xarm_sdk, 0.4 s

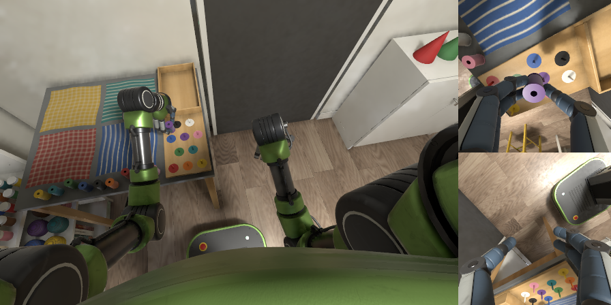R 418 -202 133, 0 0 -100, -87 50 0, 60, tips 0 -39 145, 12 38 146, -12 38 146. L 583 137 128, 0 0 -100, 85 -53 0, 21, tips 0 21 145, 12 -18 146, -12 -18 146. Base. Camera 94 -12 808, 43 -8 -90, -18 -98 0
right.set_servo_cartesian([418.2, -202.0, 133.4, -179.9, -0.2, -119.9])
right.set_gripper_position(403)
right.move_thumb(0.0, -38.9, 145.2)
right.move_index(11.5, 37.9, 146.4)
right.move_middle(-11.5, 37.9, 146.4)
left.set_servo_cartesian([582.5, 137.4, 128.0, -179.8, 0.0, 57.8])
left.set_gripper_position(143)
left.move_thumb(0.0, 20.5, 144.6)
left.move_index(11.5, -17.6, 146.2)
left.move_middle(-11.5, -17.9, 146.5)
base.move(0.0, 0.0, 0.0)

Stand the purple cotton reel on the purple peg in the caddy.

right.set_servo_cartesian([418.1, -202.1, 133.5, -179.9, -0.2, -119.9])
right.set_gripper_position(408)
right.move_thumb(0.0, -39.5, 145.0)
right.move_index(11.5, 38.5, 146.4)
right.move_middle(-11.5, 38.5, 146.4)
left.set_servo_cartesian([592.1, 94.4, 128.3, -180.2, 0.0, 57.1])
left.set_gripper_position(43)
left.move_thumb(0.0, 3.0, 137.7)
left.move_index(11.5, -3.2, 140.8)
left.move_middle(-11.5, -3.4, 140.9)
base.move(0.1, 0.1, 0.0)
